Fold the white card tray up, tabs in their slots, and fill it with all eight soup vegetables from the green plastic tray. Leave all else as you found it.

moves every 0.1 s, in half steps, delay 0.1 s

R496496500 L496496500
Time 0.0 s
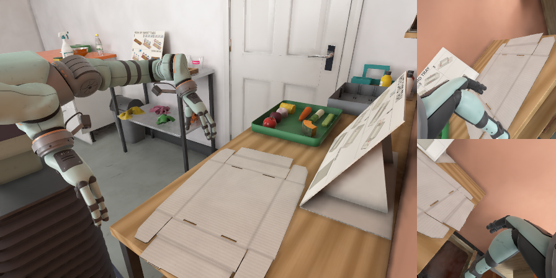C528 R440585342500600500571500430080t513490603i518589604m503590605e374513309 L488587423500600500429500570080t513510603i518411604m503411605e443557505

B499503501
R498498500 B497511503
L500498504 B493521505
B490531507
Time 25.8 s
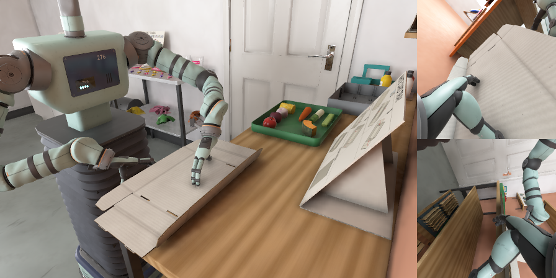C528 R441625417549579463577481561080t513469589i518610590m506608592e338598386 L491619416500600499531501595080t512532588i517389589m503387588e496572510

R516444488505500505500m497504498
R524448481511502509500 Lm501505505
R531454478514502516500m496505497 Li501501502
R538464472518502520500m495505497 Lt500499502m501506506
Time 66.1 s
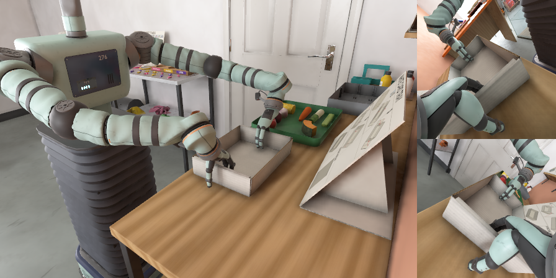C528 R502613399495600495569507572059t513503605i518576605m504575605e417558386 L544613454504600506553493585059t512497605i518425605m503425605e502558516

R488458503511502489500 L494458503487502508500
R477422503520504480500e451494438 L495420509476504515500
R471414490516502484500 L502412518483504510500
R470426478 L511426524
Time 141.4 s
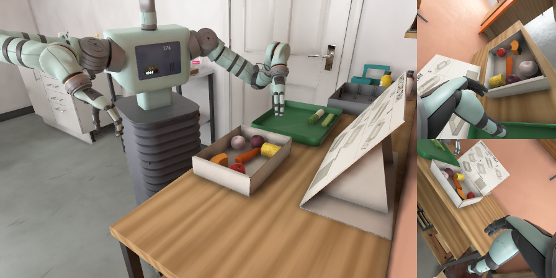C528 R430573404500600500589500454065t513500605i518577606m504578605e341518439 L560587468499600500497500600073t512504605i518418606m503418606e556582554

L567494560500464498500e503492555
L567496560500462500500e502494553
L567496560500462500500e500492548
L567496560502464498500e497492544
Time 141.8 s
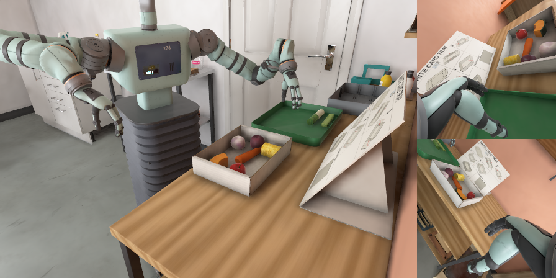C528 R430573404500600500589500454065t513500605i518577606m504578605e341519439 L575587481499600499469500595073t512504605i518418606m503418606e556580566

L567496562502464498500e495492540
L567498562500464498500e495494538
L567500560500462500500e496496534
L567498560500462500500e495494526
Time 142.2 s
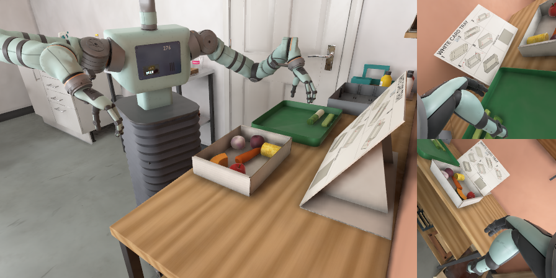C528 R430573404500600500589500454065t513500605i518577606m504578605e341519439 L591587495499600499443500582073t512504605i518418606m503418606e555579575

L565500560500464498500e495494522
L565504560502464498500e496496520
L562506556502466500500e496498514
L538502535500478498500
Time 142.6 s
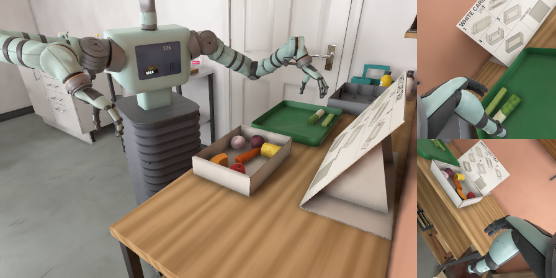C528 R430573404500600500589500454065t513500605i518577606m504578605e341519439 L605588508499600500423500564073t512504605i518418606m503418606e554578579

L511500511500492498500
hold
hold
hold
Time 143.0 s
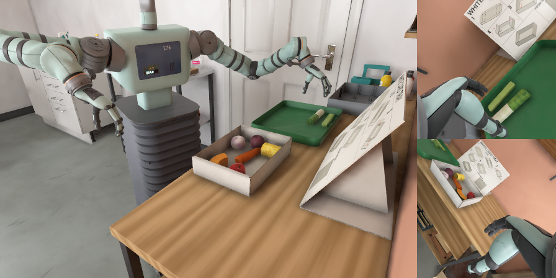C528 R430573404500600500589500454065t513500605i518577606m504578605e341519439 L607588509500600500421500561073t512504605i518418606m503418606e554578580

hold
hold
L496496500
hold
hold
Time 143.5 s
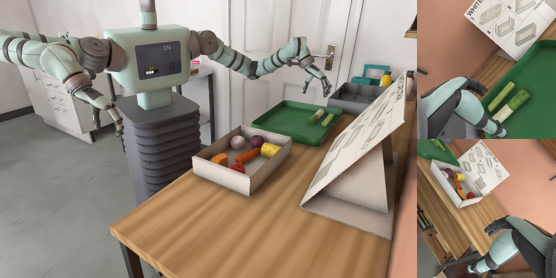C528 R430573404500600500589500454065t513500605i518577606m504578605e341519439 L606588509500600500421500561073t512504605i518418606m503418606e554578580

hold
L495542495500502500500
L493586489500504500500
L495594491
L496582498
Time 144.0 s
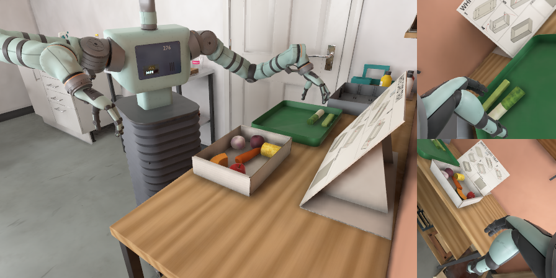C528 R430573404500600500589500454065t513500605i518577606m504578605e341519439 L606601507500600500422500563073t512504605i518418606m503418606e549585579

L498560502e474532495
L498536502
L498516502
L498506502t500498500i500501500m500502500
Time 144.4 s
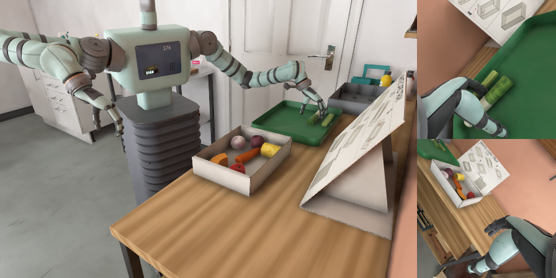C528 R430573404500600500589500454065t513500605i518577606m504578605e341519439 L605613507500600500422500563073t512504605i518418606m503418606e545590578

L502500500t500496500i500504500m500504500
L504496497m500504500
L504496497t500497500i500503500m500505500
L504496497t500497500i500503500m500505500
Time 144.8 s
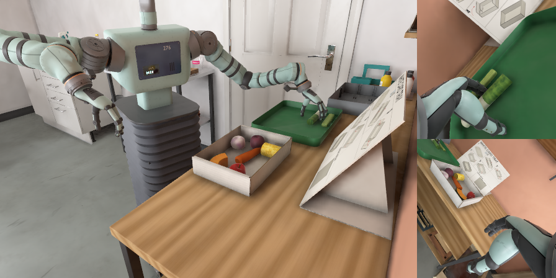C528 R430573404500600500589500454065t513500605i518577606m504578605e341519439 L606613507500600500422500563066t512500605i518422606m504422606e545590577

L506496497t500497500i500503500m500505500
L506496497t500497500i500503500m500505500
L504498497t500497500i500503500m500505500
L504498497t500497500i500503500m500505500
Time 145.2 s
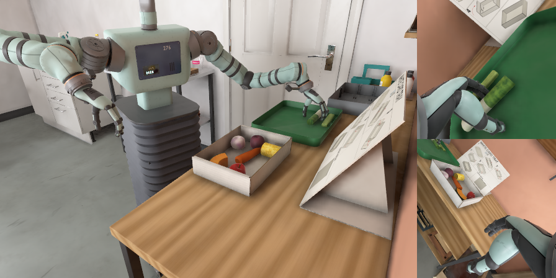C528 R430573404500600500589500454065t513500605i518577606m504578605e341519439 L608613506500600500422500563057t512497605i518425606m504428605e546589576

L504498497t500497500i500503500m500505500
L507498495t500497500i500503500m500505500
Lt500497500i500503500m500505500
L500498500t500497500i500504500m500505500
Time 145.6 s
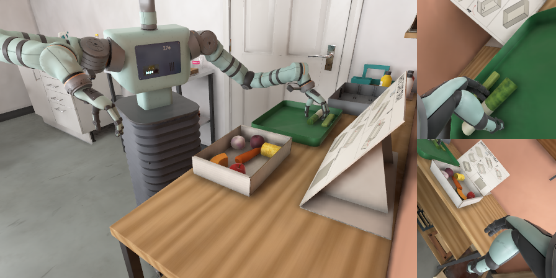C528 R430573404500600500589500454065t513500605i518577606m504578605e341519439 L609613504500600500422500563048t512494605i518429606m504436605e547589575

L498486502t500497500m500505500
L498468502t500497500i500504500m500505500
L500444502t500496500i500505500m500505500
L500430502t500496500i500506500m500505500
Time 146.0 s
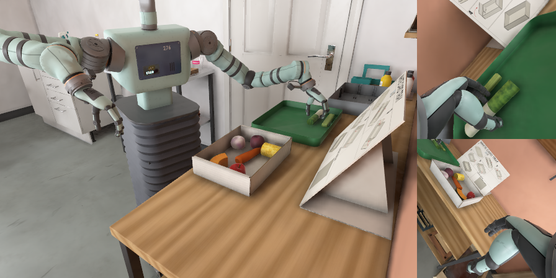C528 R430573404500600500589500454065t513500605i518577606m504578605e341519439 L609609504500600500422500563040t512490605i518433606m504442605e549586575

L498452502t500495500i500506500m500505500
L498482502t500495500i500506500m500505500
Lt500494500i500507500m500505500
Lt500494500i500507500m500505500
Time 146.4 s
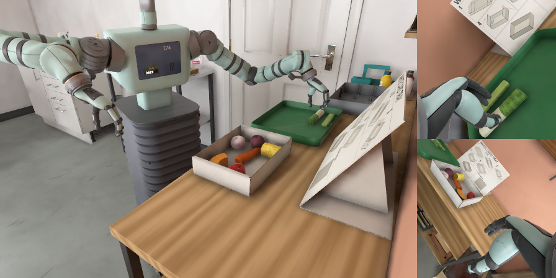C528 R430573404500600500589500454065t513500605i518577606m504578605e341519439 L609601504500600500422500563028t513485605i518441606m504448605e551584575

Lt500494500i500507500m500505500
Lt500494500i500507500m500505500
Lt500494500i500507500m500505500
Lt500494500i500507500m500505500
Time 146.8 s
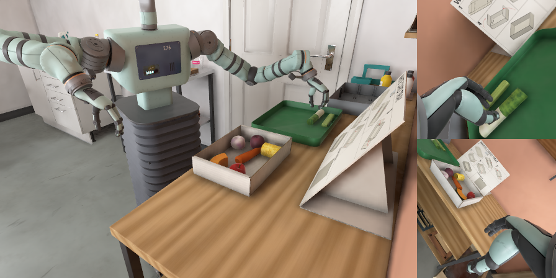C528 R430573404500600500589500454065t513500605i518577606m504578605e341519439 L609601504500600500422500563014t513478605i518449606m504454606e551584575

Lt500493499i500507499
Lt500493499i500506499
Lt500499500i500497500m500492500
L498496504t500507500i500486501m500487500
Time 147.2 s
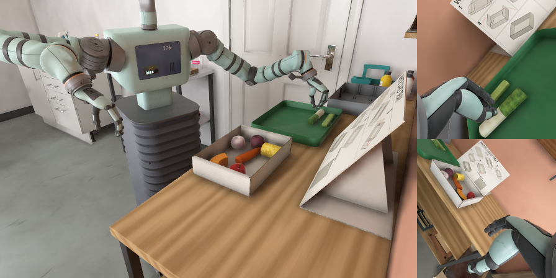C528 R430573404500600500589500454065t513500605i518577606m504578605e341519439 L609601504500600500422500563001t513470604i518457605m504458606e551584575

L496494503t500513500i500483500m500483500
L495494505t500517500i500483500m500484500
Lt500518500i500482499m500483500
L495496505500498500500t500516500i500483500m500485500
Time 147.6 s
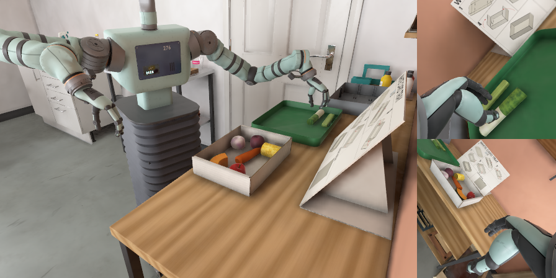C528 R430573404500600500589500454065t513500605i518577606m504578605e341519439 L609600505500600500422500563033t513484605i518438606m504438606e551584576

Lm500488500
L496494503
L495494505
hold
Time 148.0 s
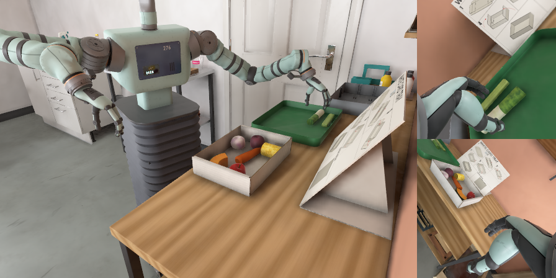C528 R430573404500600500589500454065t513500605i518577606m504578605e341519439 L608600506500600500422500562060t513497605i518424606m504424606e551584577

L495496505
L495496505500498500500
L497496506
L498496504
